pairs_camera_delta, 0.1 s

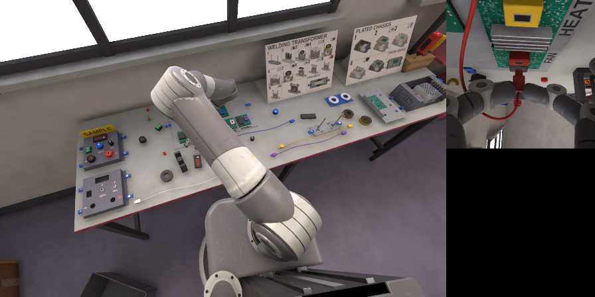R -172 -92 968, -67 55 49, 33 82 -47, 7, tips 0 -18 159, 30 91 178, 0 12 161, -30 92 177. Base. Camera 853, 0 -50 -87

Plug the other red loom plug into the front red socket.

position x=+0 y=+1 z=+2 rotation rx=-0.5 ry=-0.5 rz=+0.0 grip=-7 thumb thumb_x=+0 thumb_y=+10 thumb_z=-6 index index_x=+0 index_y=+2 index_z=-1 middle middle_x=+0 middle_y=-15 middle_z=-8 ring ring_x=+0 ring_y=+0 ring_z=+0 | base forward=+0 left=+0 turn_left=+0.0
